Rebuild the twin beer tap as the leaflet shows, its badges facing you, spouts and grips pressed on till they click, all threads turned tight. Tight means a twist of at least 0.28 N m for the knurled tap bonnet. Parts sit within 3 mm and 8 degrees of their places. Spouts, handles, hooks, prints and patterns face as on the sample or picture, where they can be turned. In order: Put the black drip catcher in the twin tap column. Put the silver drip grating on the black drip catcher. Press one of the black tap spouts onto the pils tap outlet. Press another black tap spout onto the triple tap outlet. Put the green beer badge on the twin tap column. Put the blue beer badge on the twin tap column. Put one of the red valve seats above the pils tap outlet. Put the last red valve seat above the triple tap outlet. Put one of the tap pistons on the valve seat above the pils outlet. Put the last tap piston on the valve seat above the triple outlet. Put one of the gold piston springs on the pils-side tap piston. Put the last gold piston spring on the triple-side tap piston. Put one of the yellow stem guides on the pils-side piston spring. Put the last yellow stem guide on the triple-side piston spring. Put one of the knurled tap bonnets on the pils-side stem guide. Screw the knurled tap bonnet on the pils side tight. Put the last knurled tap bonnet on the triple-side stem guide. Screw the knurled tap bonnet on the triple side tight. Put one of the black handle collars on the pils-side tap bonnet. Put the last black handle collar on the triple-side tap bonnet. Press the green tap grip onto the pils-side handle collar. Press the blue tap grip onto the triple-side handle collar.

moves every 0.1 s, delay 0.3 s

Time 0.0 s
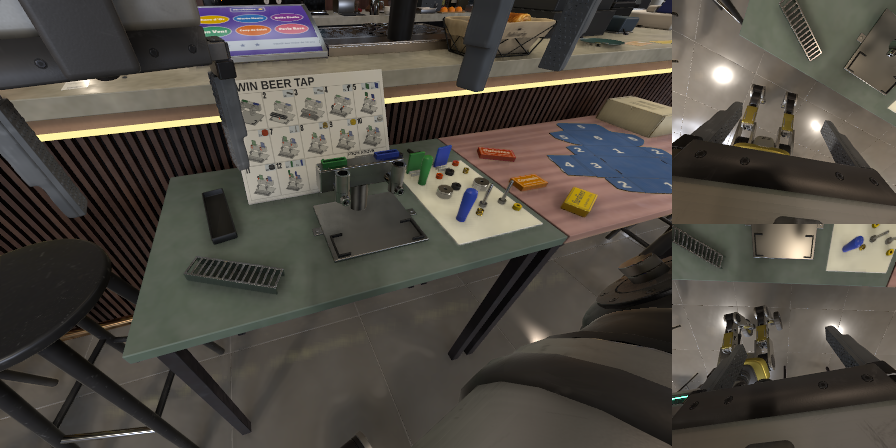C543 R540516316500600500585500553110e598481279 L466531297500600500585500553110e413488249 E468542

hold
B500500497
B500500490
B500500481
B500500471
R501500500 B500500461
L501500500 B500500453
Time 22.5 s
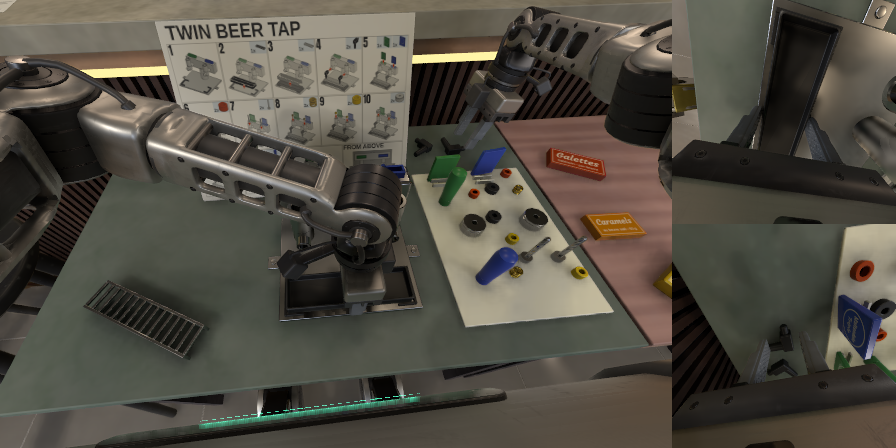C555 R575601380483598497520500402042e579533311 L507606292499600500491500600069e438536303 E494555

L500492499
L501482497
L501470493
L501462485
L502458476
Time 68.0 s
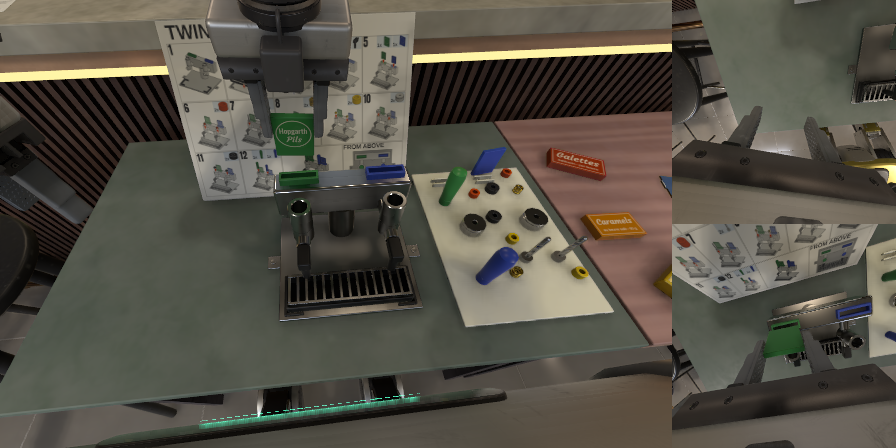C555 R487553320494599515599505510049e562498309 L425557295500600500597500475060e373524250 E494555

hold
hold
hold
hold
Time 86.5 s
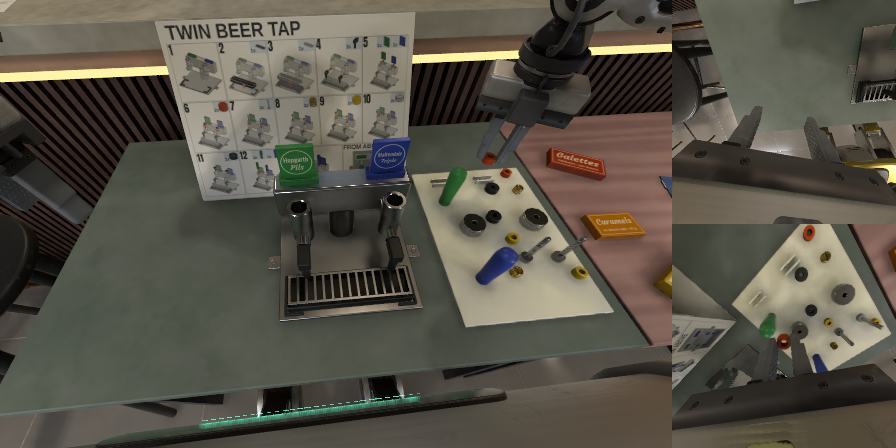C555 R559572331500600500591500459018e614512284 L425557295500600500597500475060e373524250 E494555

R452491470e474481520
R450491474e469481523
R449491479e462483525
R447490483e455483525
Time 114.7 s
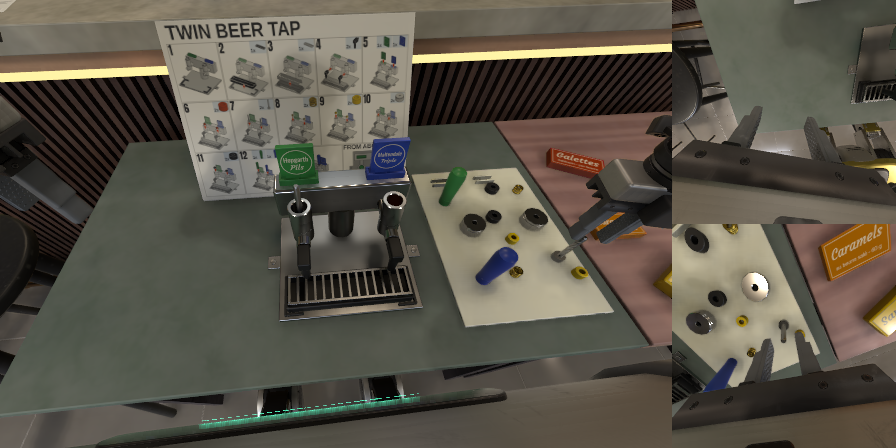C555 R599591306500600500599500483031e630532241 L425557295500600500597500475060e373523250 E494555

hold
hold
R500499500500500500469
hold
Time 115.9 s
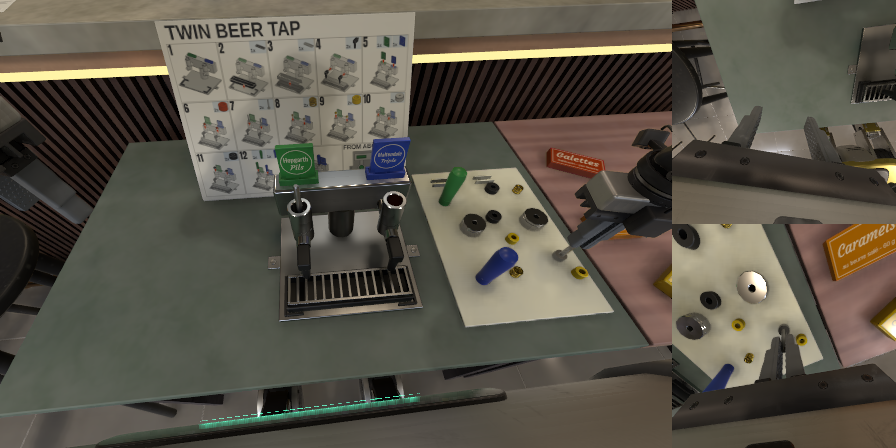C555 R598592306500600500599500483006e630532242 L425557295500600500597500475060e373523250 E494555

R455474501
R451476502
R451476502
R451476502e487476542
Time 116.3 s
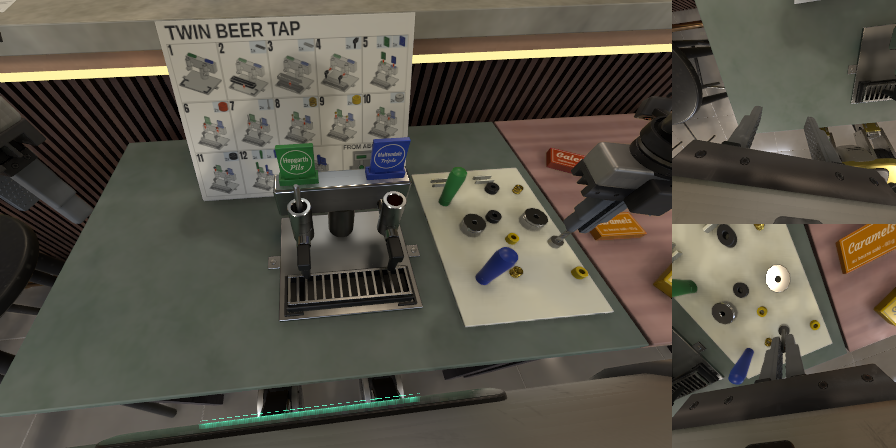C555 R585581307500600500599500483006e629528250 L425557295500600500597500475060e373523250 E494555

R451477501e482470542
R451477501e477469542
R451476502
R451476502
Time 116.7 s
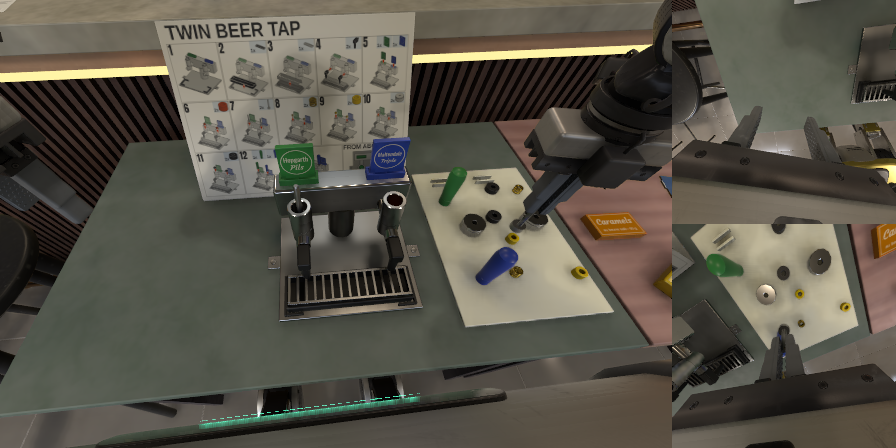C555 R564570308500600500599500483006e624518268 L425557295500600500597500475060e373523250 E494555

R451477502
R451477502
R452477502e460473527
R455479502e461475522
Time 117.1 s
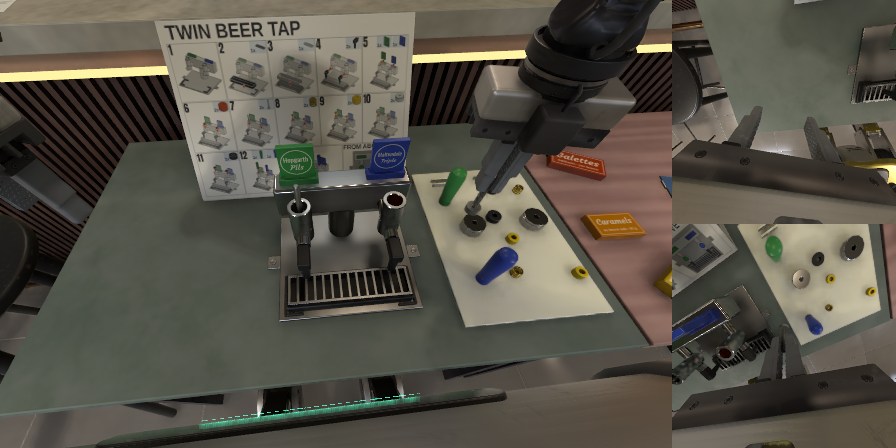C555 R543560308501600500599500483006e611506285 L425557296500600500597500475060e373523250 E494555

R460483501e465481517
R474495501
R488506501
hold
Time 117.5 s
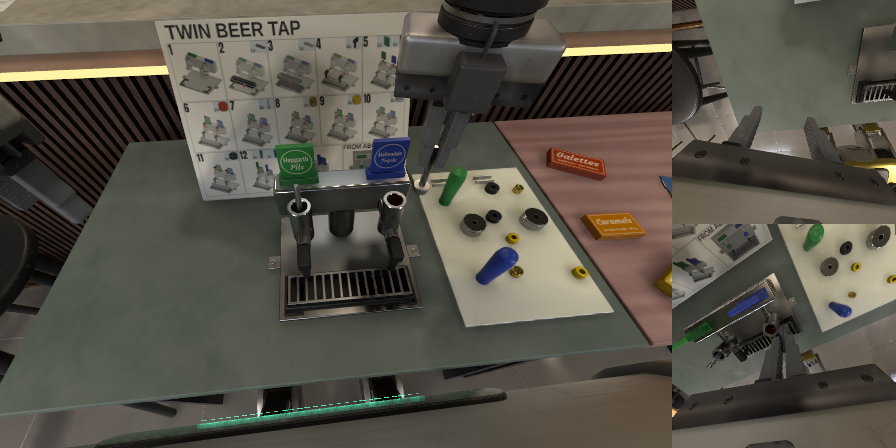C555 R523551309500600500599500483006e594495296 L425557296500600500597500475060e373523250 E494555

R500503500
hold
hold
hold
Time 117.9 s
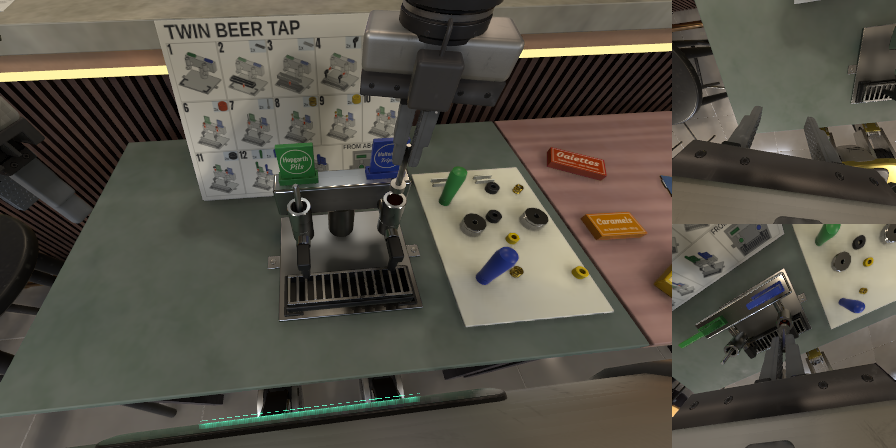C555 R520553309500600500599500483006e591495297 L425557295500600500597500475060e373523250 E494555

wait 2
R501504500
R501509500
R501511499
R500511499
R500512500
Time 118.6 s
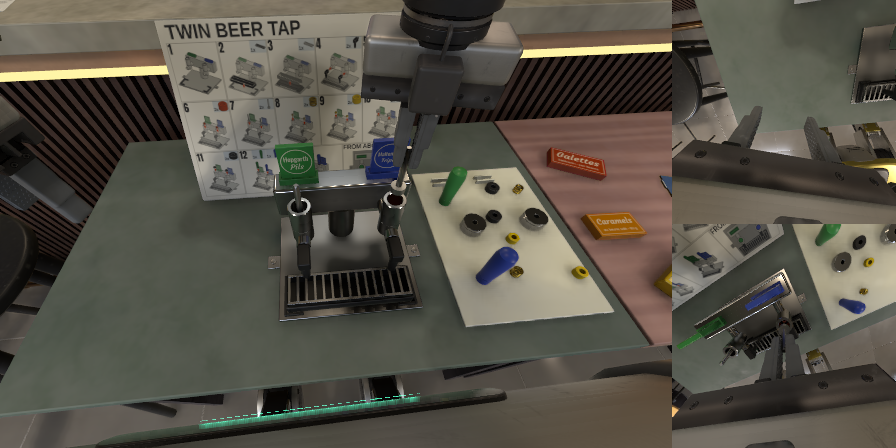C555 R521555310500600500599500483006e592496298 L425557295500600500597500475060e373523250 E494555

R500513500
R500515500
R500516500
R500513500
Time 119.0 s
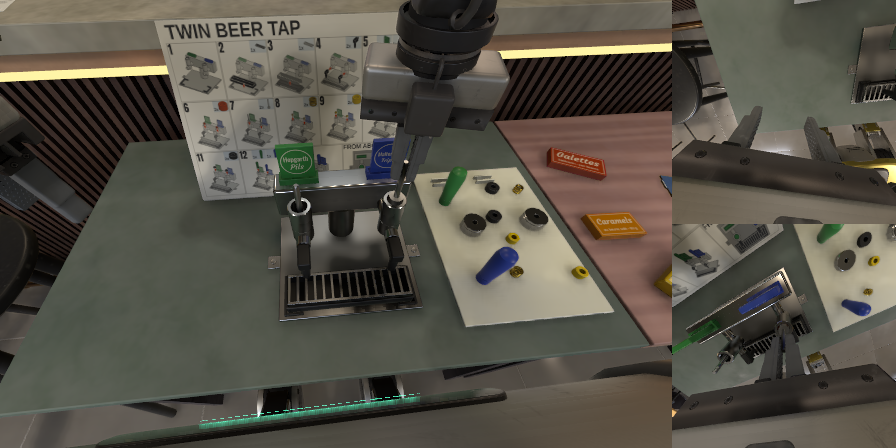C555 R521560309500600500599500483006e592498299 L425557295500600500597500475060e373523250 E494555

R500508500
R500504500
hold
hold
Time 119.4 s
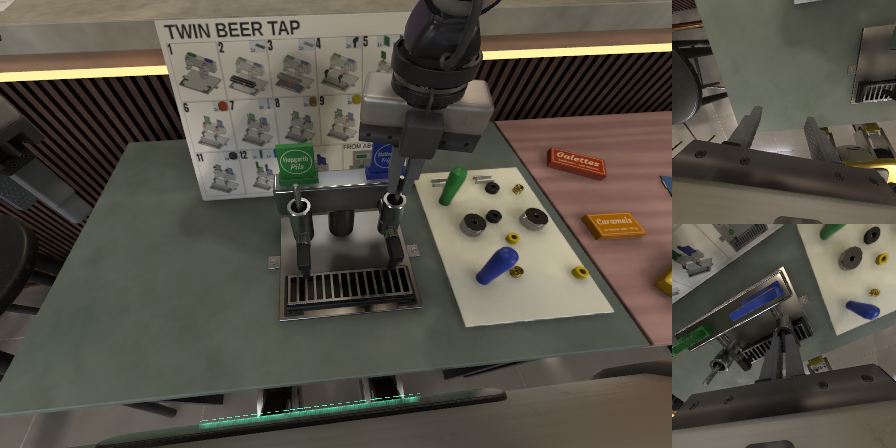C555 R521565309500600500599500483006e592501300 L425557295500600500597500475060e373523250 E494555

R500502500500500500521
hold
hold
hold
R500496500e500495498
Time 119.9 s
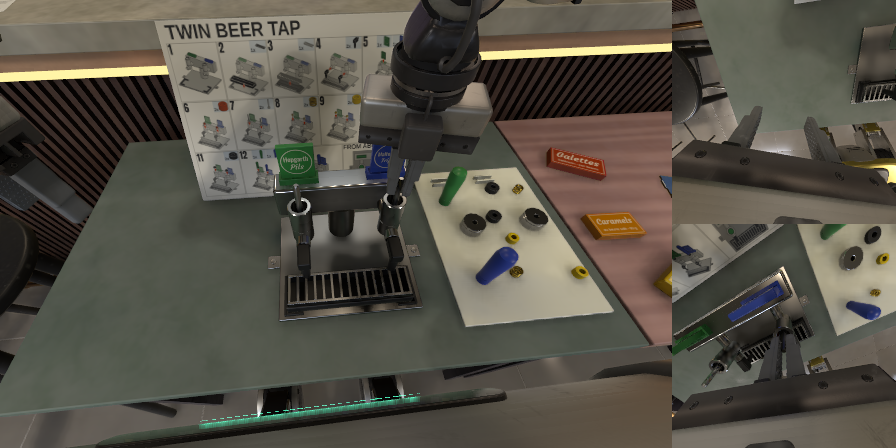C555 R521566309500600500599500483027e592501300 L425557295500600500597500475060e373523250 E494555

R500490500e500492497
R500480500
R501467500
R511469499500503500500
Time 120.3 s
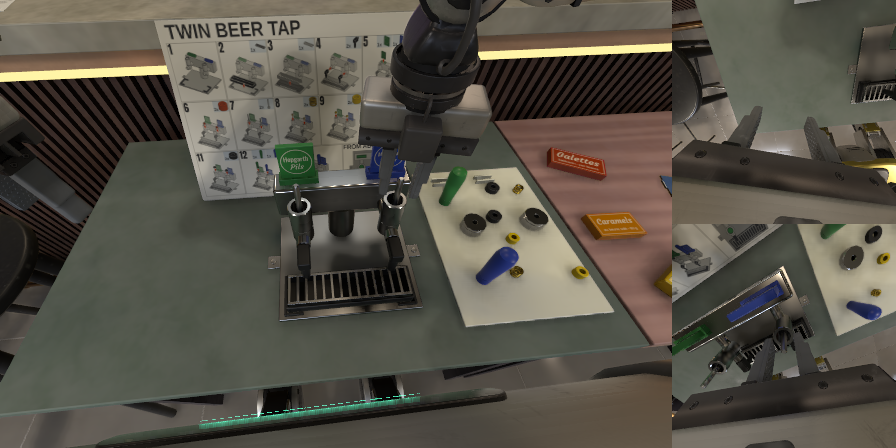C555 R521565309500600500599500483027e592499299 L425557295500600500597500475060e373523250 E494555

R528485495500508500500
R541506492500511500500
R545520492500512500500e540518473
R546527492499512500513e538522470
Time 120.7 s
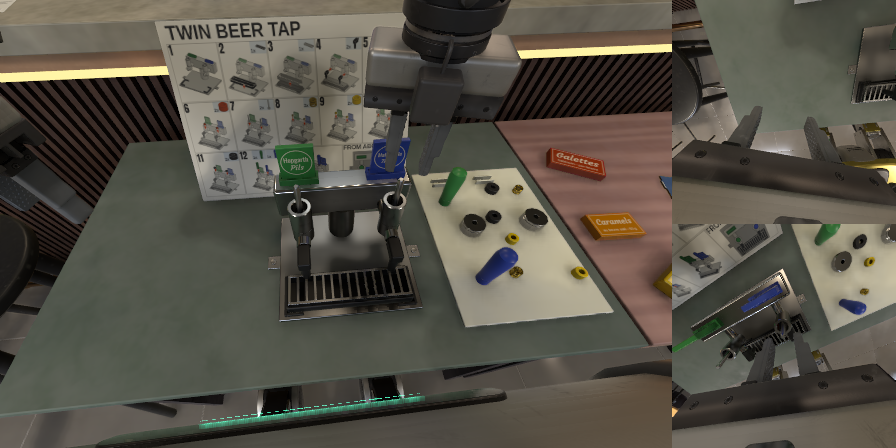C555 R524554309500600500598500480027e597497295 L425558296500600500597500475060e373523250 E494555

R545529491500512500500
R545529491500512500500
R546529492500512499500
R546529492500512499500
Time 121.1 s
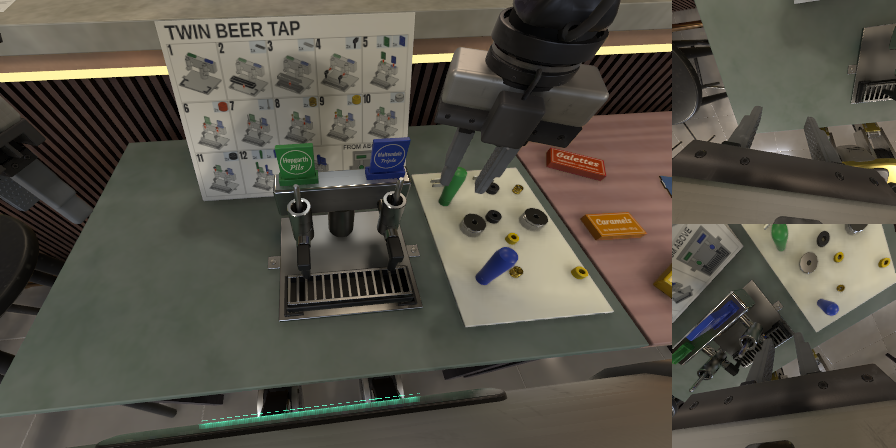C555 R543562305499600500593501463040e614507282 L425558295500600500597500475060e373523250 E494555

R546529491500512499500
R543531492500512500500
R538536493500510500500
R528540495500507499500
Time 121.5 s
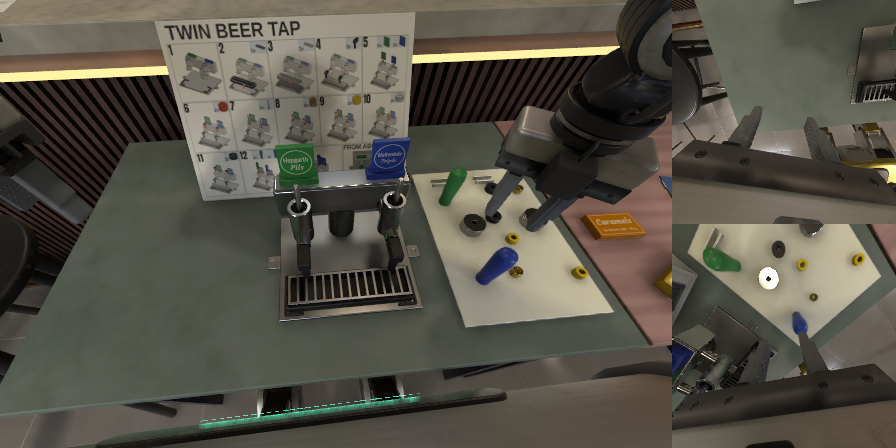C555 R562575302500600500585500447040e626522263 L425558295500600500597500475060e373523250 E494555

R514542498500504499500
R504537500
R501526500
R500513500
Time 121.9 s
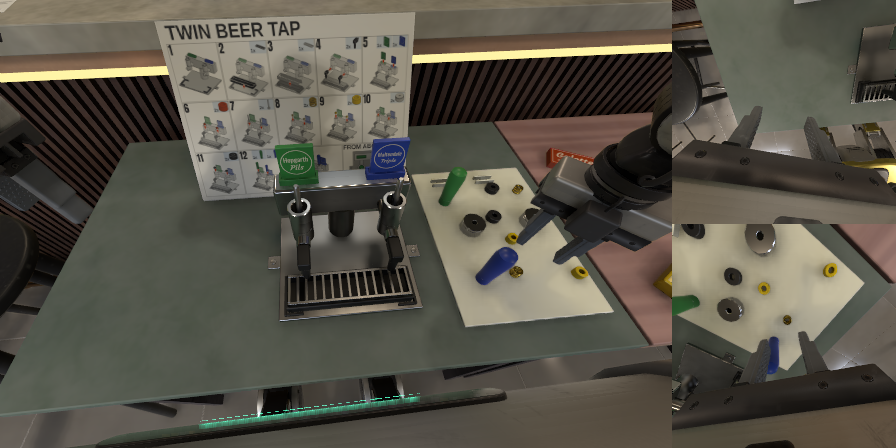C555 R577591299500600500577500437040e629529250 L425557296500600500597500475060e373523250 E494555

R500505500
hold
hold
hold
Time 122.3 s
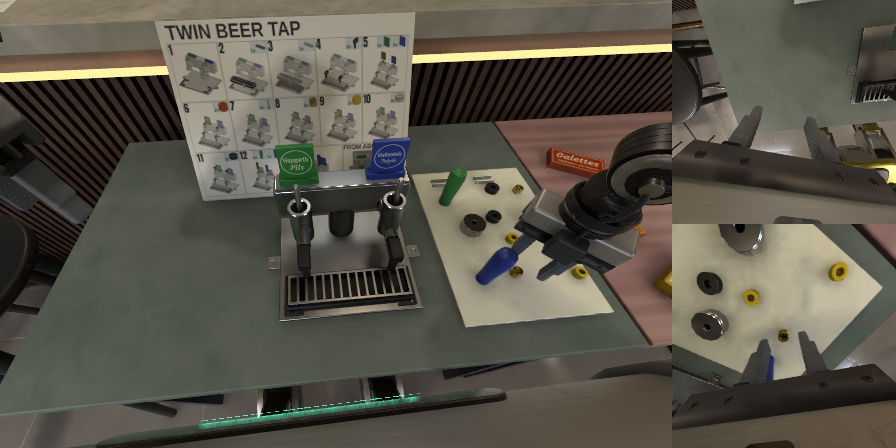C555 R577600299500600500577500436040e629529251 L425558295500600500597500475060e373523250 E494555

hold
R499504500
R499509500
R500511500
R500510500
R500506500
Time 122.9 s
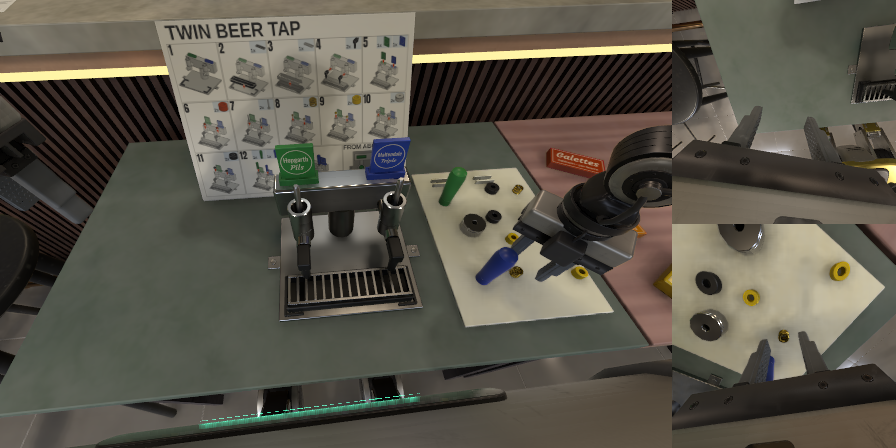C555 R577602299500600500577500436040e629529252 L425558295500600500597500475060e373523250 E494555

hold
hold
R500500500500500500473
hold
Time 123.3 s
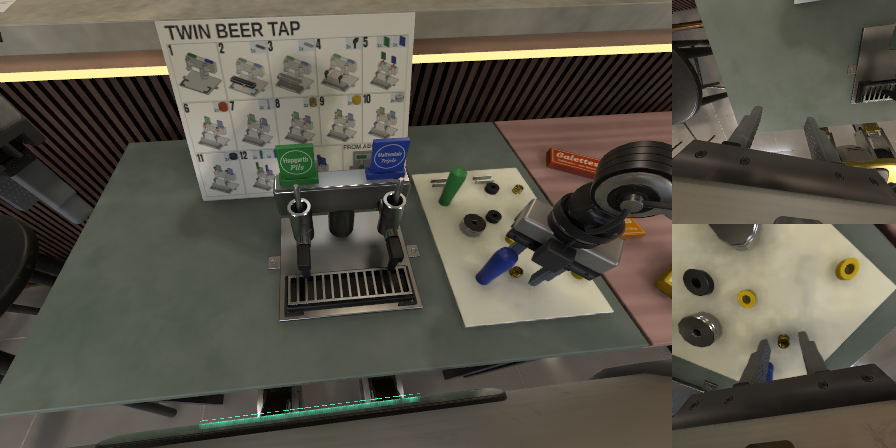C555 R577605299500600500577500436040e629529253 L425558295500600500597500475060e373523250 E494555

hold
hold
R500499500
R500493500
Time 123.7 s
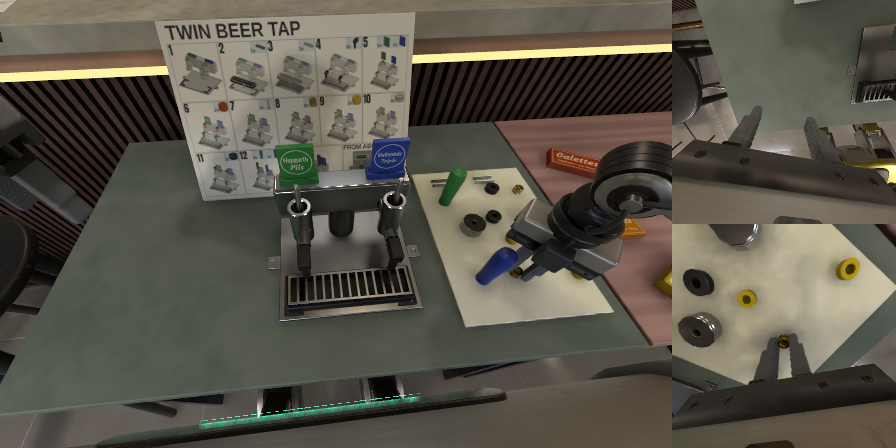C555 R577605299500600500577500436015e629529253 L425558295500600500597500475060e373523250 E494555

R500485500
R499472500
R496460500
R491451501
R485448501
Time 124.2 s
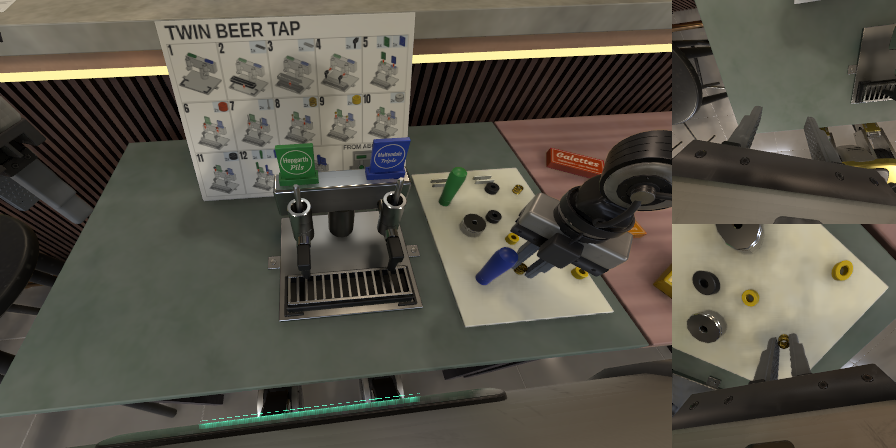C555 R577598299500600500577500436015e629529251 L425558295500600500597500475060e373523250 E494555

R476450502
R468455503
R461461503
R455467504e479466547
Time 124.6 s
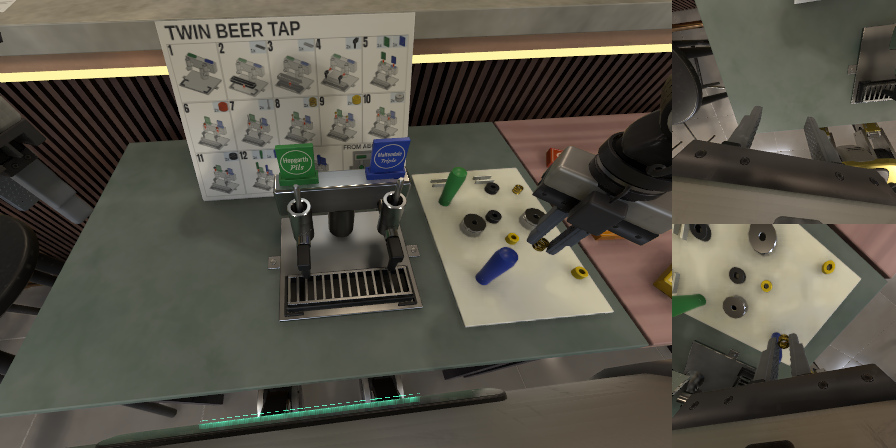C555 R571577299500600501577500436015e628526256 L425558296500600500597500475060e373523250 E494555

R450475504
R447481504
R446485504
R445487505e455472541
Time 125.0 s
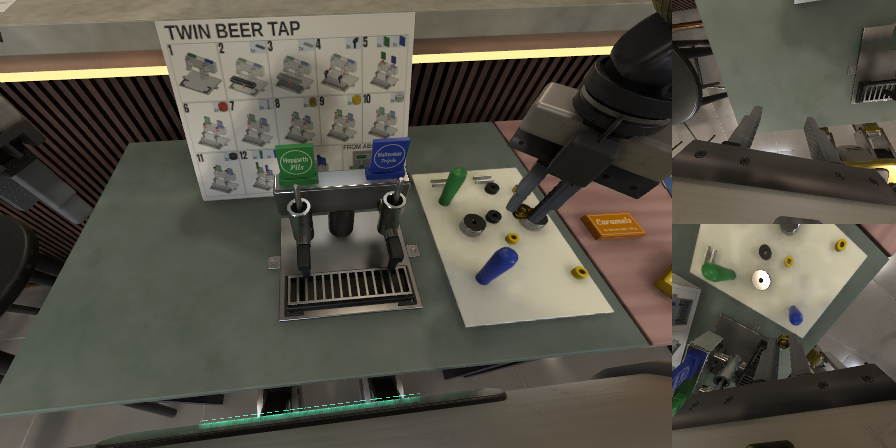C555 R552563301501600500577500436015e619512276 L425557295500600500597500475060e373523250 E494555

R444488505e452473535
R445489505
R445489505
R445488505
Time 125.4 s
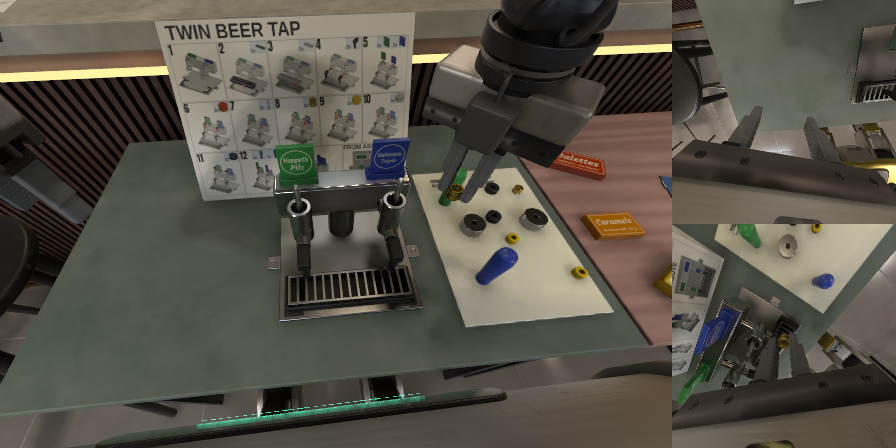C555 R529557303501600500577500436015e600500294 L425558296500600500597500475060e373523250 E494555

R445488505e447486516
R446490505e448488511
R452498504e453494508
R460506503
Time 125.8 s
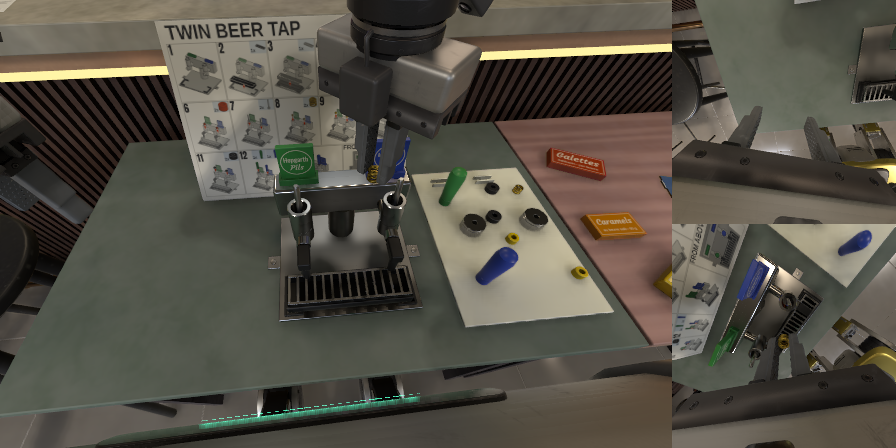C555 R505552305501600500577499436015e577494303 L425558295500600500597500475060e373523250 E494555

R476512502
R491514502
R499509501
hold
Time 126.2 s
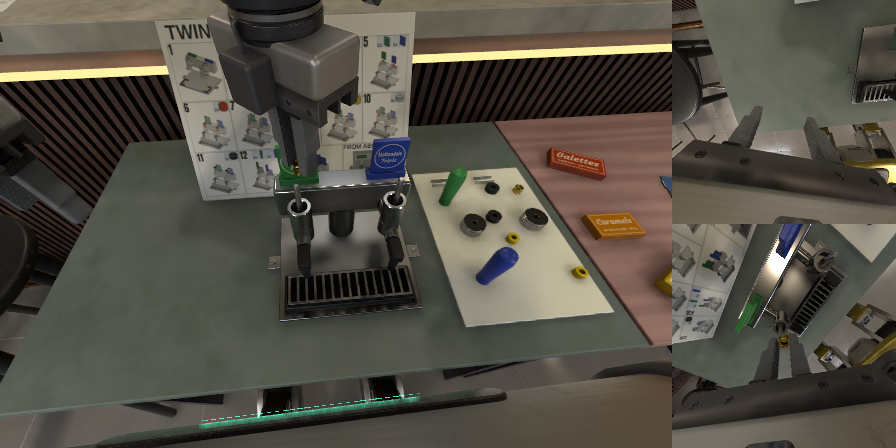C555 R489553306501600500577499436015e560493306 L425557295500600500597500475060e373523250 E494555

hold
hold
hold
hold
hold
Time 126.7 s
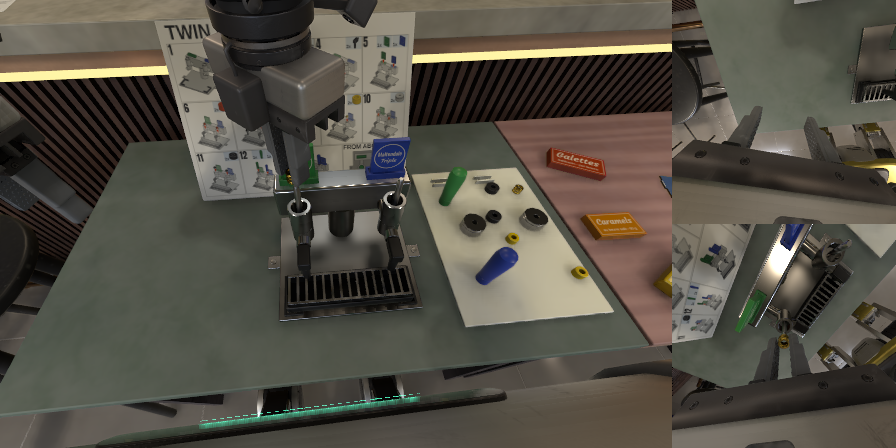C555 R488555306500600500577500436015e560494307 L425557295500600500597500475060e373523250 E494555

R501504500
R501508500
R501511500
R500511499
R500516500
R500520500
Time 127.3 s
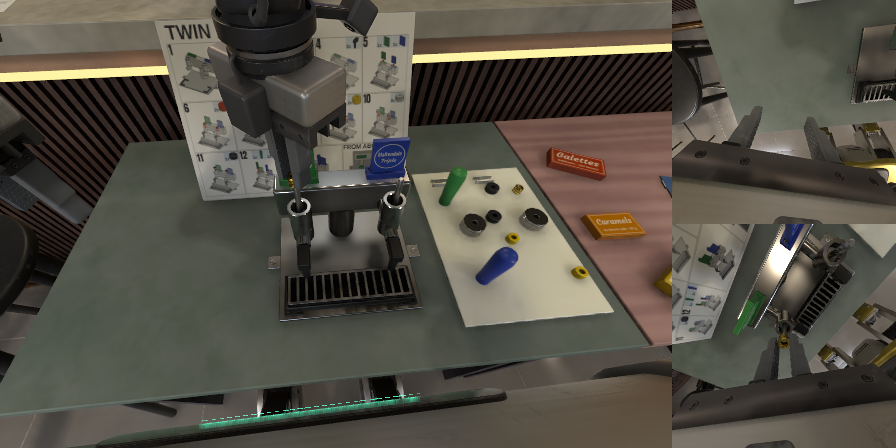C555 R489558306500600500577500436015e560495308 L425557295500600500597500475060e373523250 E494555

R500521500
R499517500
R500512500
R500508500
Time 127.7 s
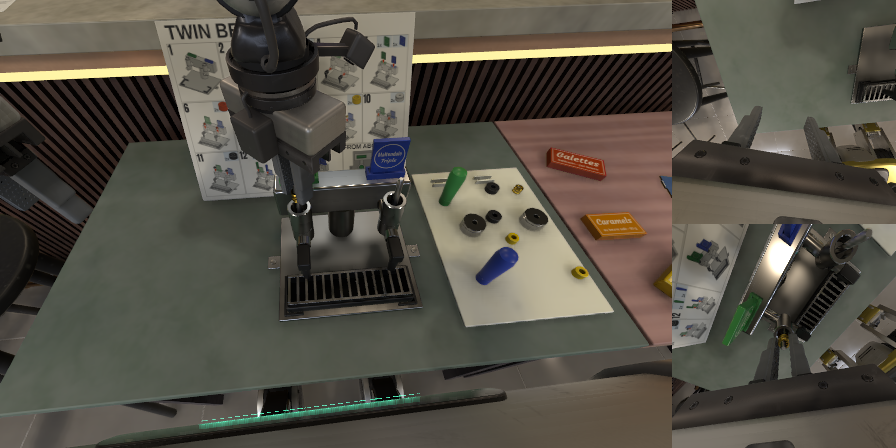C555 R488566306500600500577500436015e559498309 L425557295500600500597500475060e373523250 E494555

R500504500
hold
hold
R500500500500500500514
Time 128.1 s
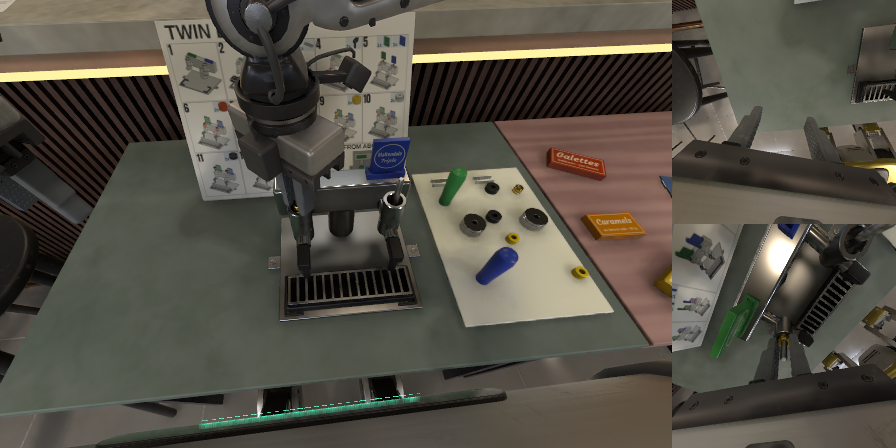C555 R488570306500600500577500436015e559500310 L425557295500600500597500475060e373523250 E494555

hold
hold
hold
R500499500
R500494500
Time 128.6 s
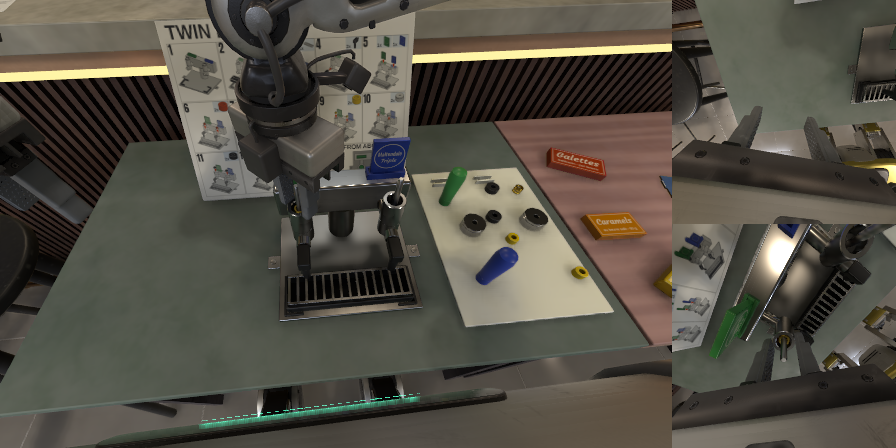C555 R488570306500600500577500436029e559500310 L425557295500600500597500475060e373523250 E494555

R501486500
R502473500
R506463501e509482491
R516458502500498500500e519481489
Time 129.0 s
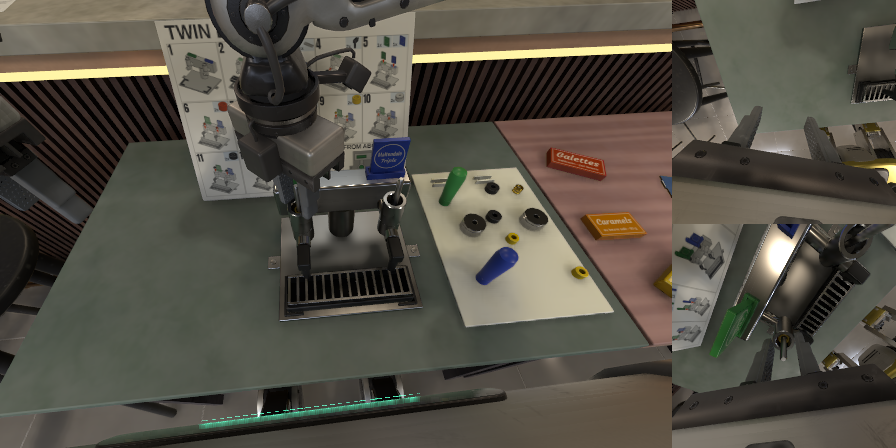C555 R488568306500600500577500436029e559499309 L425557295500600500597500475060e373523250 E494555

R527460503500496500500e529485489
R540475504500495500500e540495490
R549492504499494500500e548505489
R552506505499493500500
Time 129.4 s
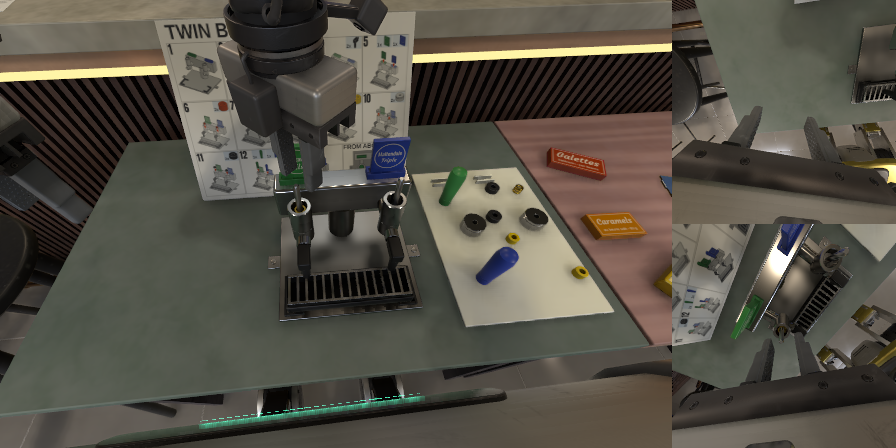C555 R493552307500600500578500438029e567492305 L425557296500600500597500475060e373523250 E494555

R552513505500493499500
R551518506500493499500
R550519508500494499500
R550519510500494499500e542521477
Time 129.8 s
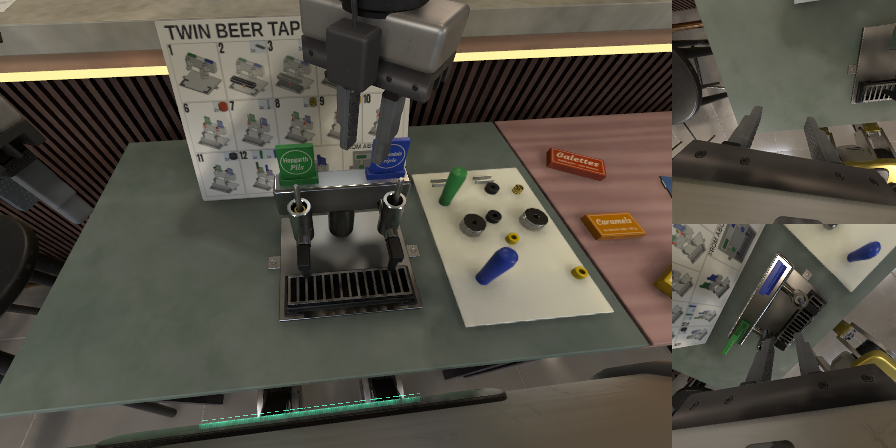C555 R514550309499600500584501445029e588497300 L425557295500600500597500475060e373523250 E494555

R549519511500493500500e539520474
R548519514500493500500e534522474
R548519517500494499500e530521474
R547519520500494499500e525519475
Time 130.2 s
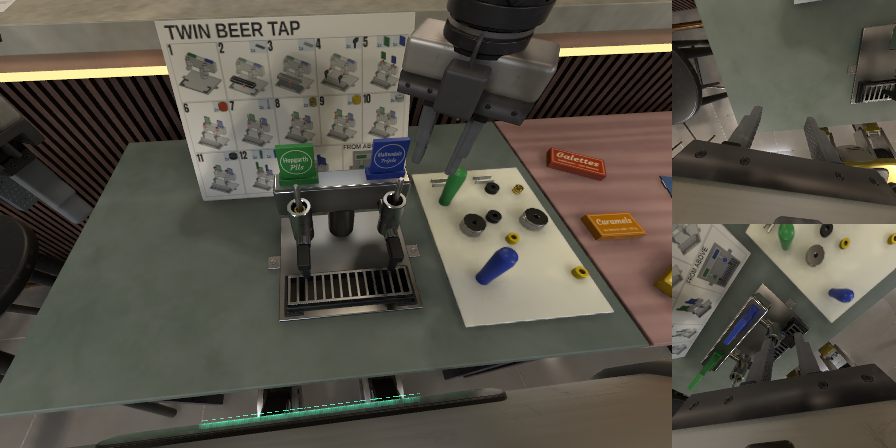C555 R535558312500600500589500454029e607506290 L425557295500600500597500475060e373523250 E494555

R546519521500493499500e519516478
R545519523500493500500
R544519526500493500510
R543519528500493499500
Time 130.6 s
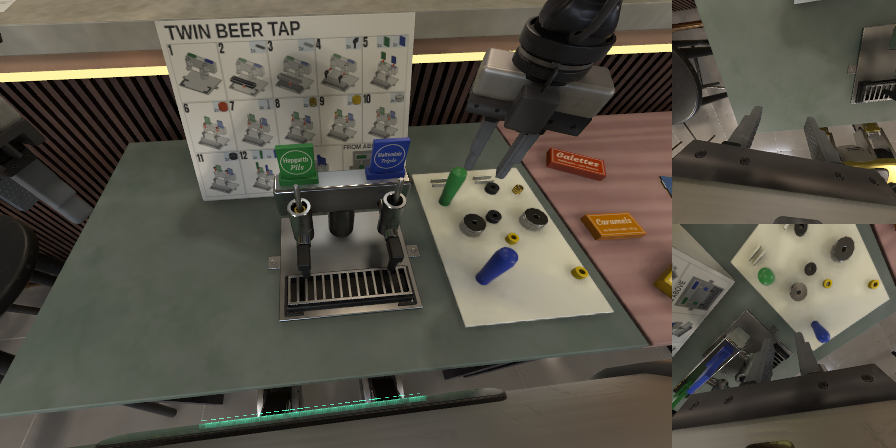C555 R556566320500600500593500462029e617515280 L425558295500600500597500475060e373523250 E494555

R541519529501493499500
R541518529501494500500
R541520529501494500500
R537526527500494500500
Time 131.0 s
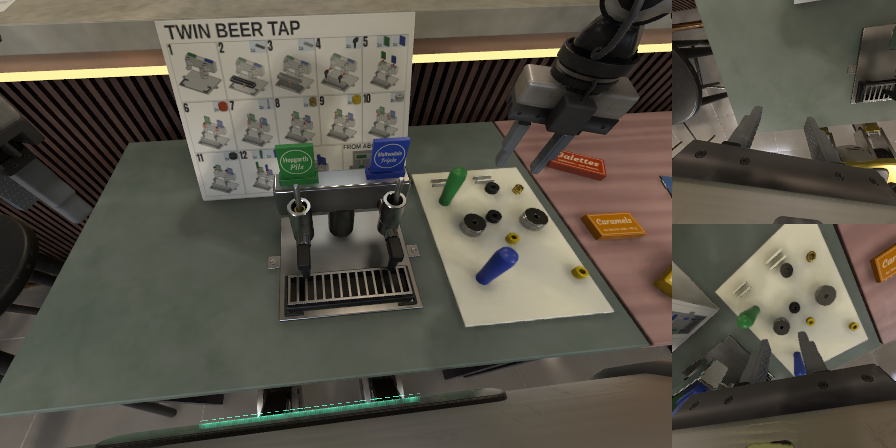C555 R574574331500600499596500472039e621520275 L425557295500600500597500475060e373523250 E494555

R531533523500495499500e495503509
R522538516501496499500
R512538510
R505531504
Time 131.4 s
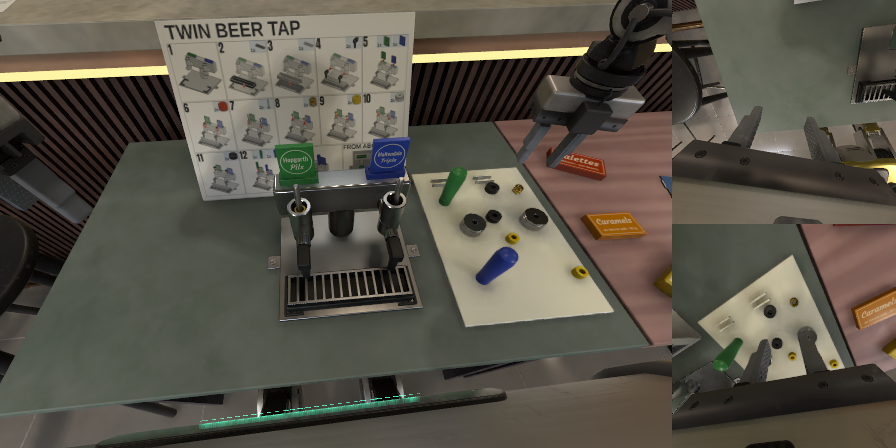C555 R591584342499600499598500480039e620522277 L425557295500600500597500475060e373523250 E494555

R501520502
R499509501
hold
hold
